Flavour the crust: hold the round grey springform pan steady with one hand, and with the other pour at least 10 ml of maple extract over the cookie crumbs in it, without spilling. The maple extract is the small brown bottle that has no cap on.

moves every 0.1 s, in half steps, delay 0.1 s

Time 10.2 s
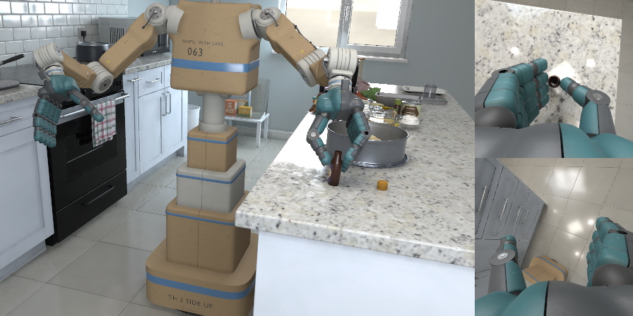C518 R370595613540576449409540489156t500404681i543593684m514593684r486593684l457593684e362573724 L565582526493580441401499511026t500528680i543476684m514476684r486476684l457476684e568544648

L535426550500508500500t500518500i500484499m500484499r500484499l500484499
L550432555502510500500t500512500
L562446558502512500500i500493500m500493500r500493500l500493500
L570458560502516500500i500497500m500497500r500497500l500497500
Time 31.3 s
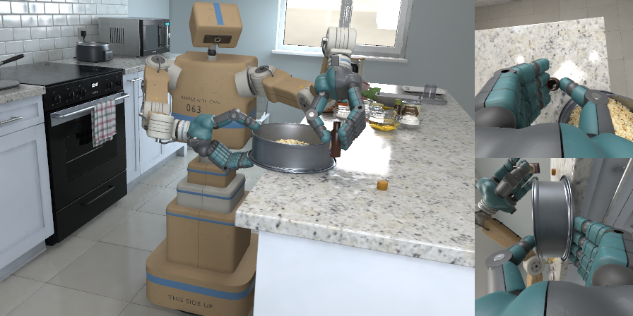C518 R512591574598509485491600501074t500449680i543548684m514548684r486548684l457548684e430595666 L563568530493580440406514530017t500524680i543481683m514481683r486481683l457481683e568567635

L485470564493524478500
L485480564495524476500
L485490562495524476500
L483492560495524478500t500488496i500506498m500506498r500506498l500505498
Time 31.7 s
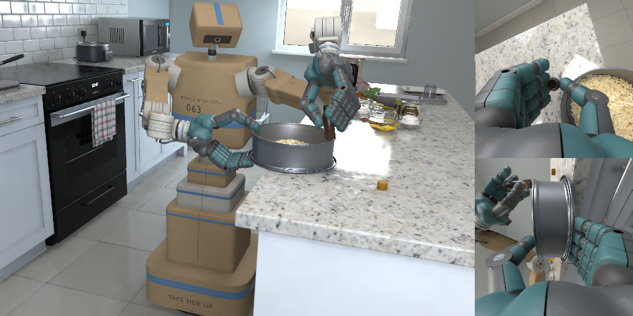C518 R512591574598509485491600501074t500449680i543548684m514548684r486548684l457548684e430595666 L560562543496578437417532545017t500524680i543481683m514481683r486481683l457481683e576570639

L486496556495524478500
L487496554495524476500
L487498552495524476500
L488500551493524478500
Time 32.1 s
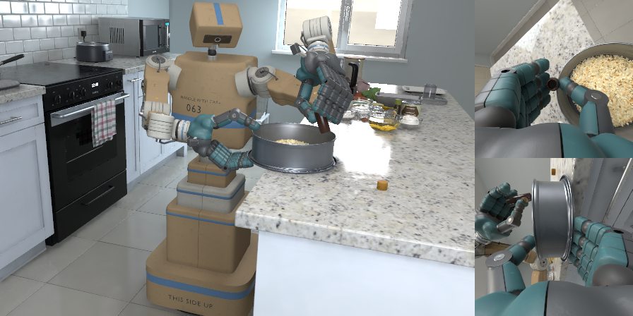C518 R512591574598509485491600501074t500449680i543548684m514548684r486548684l457548684e430595666 L557562555499575433433549556017t500524680i543481683m514481683r486481683l457481683e585573646

L489500547493524478500
L489500545494522476500
L488500540495520478500
L490500535496518483500
